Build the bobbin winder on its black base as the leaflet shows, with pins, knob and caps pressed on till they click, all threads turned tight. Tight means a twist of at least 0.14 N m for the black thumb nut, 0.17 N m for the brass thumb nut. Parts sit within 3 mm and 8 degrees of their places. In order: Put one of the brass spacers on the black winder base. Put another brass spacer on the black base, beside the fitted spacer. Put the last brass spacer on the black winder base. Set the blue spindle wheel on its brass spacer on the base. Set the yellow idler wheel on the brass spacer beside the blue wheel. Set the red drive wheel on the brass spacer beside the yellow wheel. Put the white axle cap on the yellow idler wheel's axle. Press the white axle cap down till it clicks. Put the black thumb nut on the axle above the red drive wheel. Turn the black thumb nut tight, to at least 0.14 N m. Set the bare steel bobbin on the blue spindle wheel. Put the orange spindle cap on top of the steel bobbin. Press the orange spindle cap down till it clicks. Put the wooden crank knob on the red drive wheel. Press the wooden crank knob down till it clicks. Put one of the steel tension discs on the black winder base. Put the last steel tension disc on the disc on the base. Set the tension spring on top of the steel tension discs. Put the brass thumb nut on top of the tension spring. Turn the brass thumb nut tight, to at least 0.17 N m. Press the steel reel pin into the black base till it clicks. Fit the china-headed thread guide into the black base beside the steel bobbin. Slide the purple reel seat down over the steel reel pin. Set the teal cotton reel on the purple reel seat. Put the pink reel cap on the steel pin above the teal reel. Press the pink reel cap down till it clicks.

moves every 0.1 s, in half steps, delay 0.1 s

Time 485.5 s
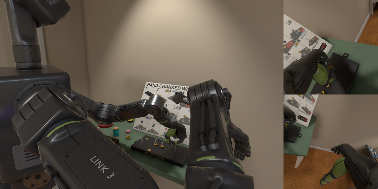C514 R553574359500600500584500554096t515488623i521606624m504606625r487607622l472604602e510546276 L536603429498600504410500456004t517467607i518441608m507456565r490458557l478459552e452577456

L497508503
L497510503
L497510500
L497510500
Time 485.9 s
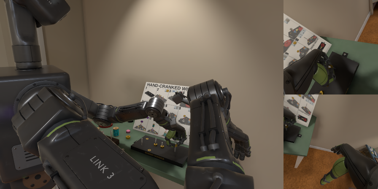C514 R553574359500600500584500554096t515488623i521606624m504606625r487607622l472604602e510546276 L536605429498600505410500456004t517467607i518441608m507456565r490458557l478459552e452578456

L497508500
L497508500
L499508501
L499510501
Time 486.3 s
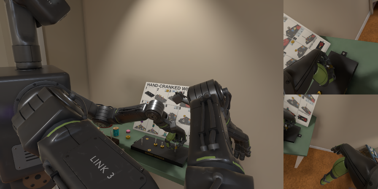C514 R553574359500600500584500554096t515488623i521606624m504606625r487607622l472604602e510546276 L536608429498600505410500456004t517467607i518441608m507456564r490458557l478459552e451579456

L497512500
L497496500
hold
hold
